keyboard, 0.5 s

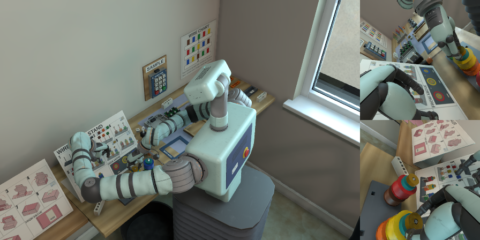R -208 1327 1133, 0 100 0, -98 0 -22, 12, tips 11 22 104, 13 56 105, 6 37 57. L -345 1265 1139, 0 100 0, -60 0 -80, 22, tips 13 -15 105, 13 -63 105, 5 -37 62. Base. Camera 1441, 0 67 74, 100 0 0

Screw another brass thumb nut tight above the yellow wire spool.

R> e34 x12 thumb -3 -9 2 index -1 9 3 middle 0 0 -1
